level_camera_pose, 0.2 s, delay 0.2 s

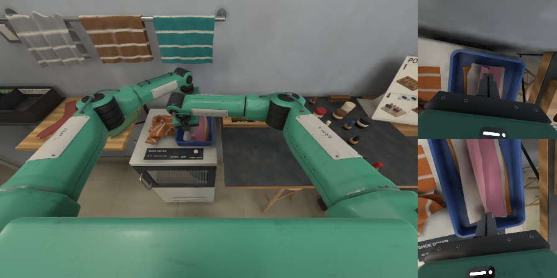R -88 540 471, 16 97 20, 99 -16 1, 3. L -90 541 673, 15 97 20, 99 -16 1, 2. Base. Head 0 52. Camera 1391, 0 79 61, 100 0 0
R478635368516597520599484501003 L477635418515597520599484501002 B500500500 E500500

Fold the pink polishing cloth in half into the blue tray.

R474639368520596518598479501006 L473639418519597518598480501000
